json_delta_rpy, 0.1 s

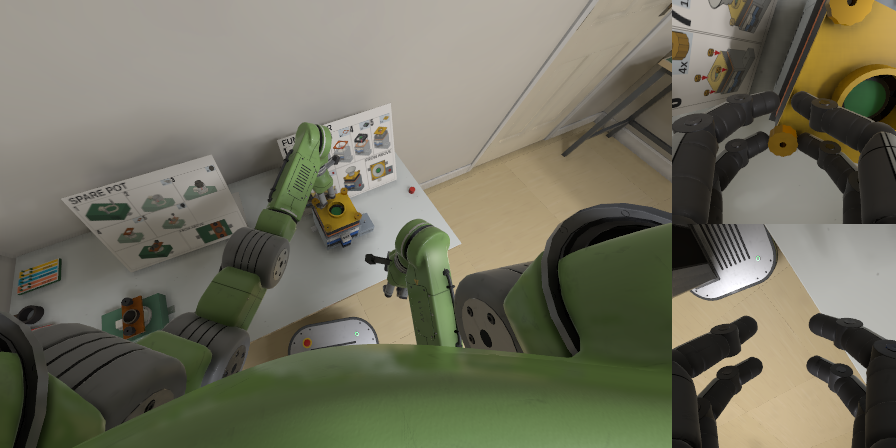R 237 -194 184, 0 0 -100, 95 -32 0, 37, tips 18 -27 146, 18 26 147, -18 26 146, -18 -26 146. L 543 -30 160, 0 0 -100, -82 -57 0, 8, tips 18 12 145, 18 -11 145, -18 -18 147, -18 18 147. Base. Camera 94 -11 859, 44 -7 -89, -17 -99 0

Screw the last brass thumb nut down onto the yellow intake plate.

{"right": {"grip": 0.30}, "left": {"grip": 0.00, "thumb": {"thumb_x": 0.0, "thumb_y": -5.3, "thumb_z": -2.0}, "index": {"index_x": 0.0, "index_y": 7.4, "index_z": -2.5}, "middle": {"middle_x": 0.0, "middle_y": 7.5, "middle_z": -2.6}, "ring": {"ring_x": 0.0, "ring_y": -7.8, "ring_z": -2.7}}}
